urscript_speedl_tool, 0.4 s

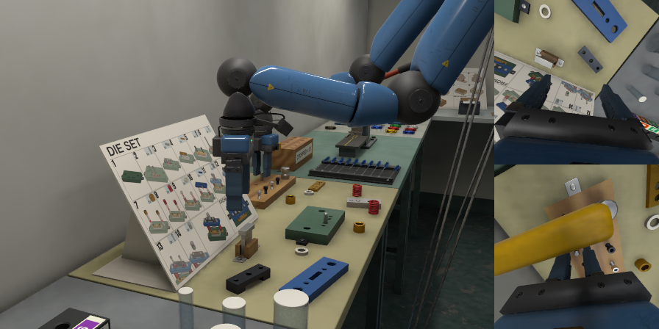R 45 400 1483, 0 100 0, 83 0 -55, 26. L -17 288 895, 0 100 0, -12 0 -99, 94. Base. Camera 450, 0 25 97, 100 0 0

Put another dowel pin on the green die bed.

speedl(in_tool([-0.001, 0.000, 0.004, 0.00, 0.00, 0.00]), a=5) # right
rq_move(255) # right
speedl(in_tool([0.000, 0.000, 0.000, 0.00, 0.00, 0.00]), a=5) # left
rq_move(0) # left
set_base([0.000, 0.000, 0.000])
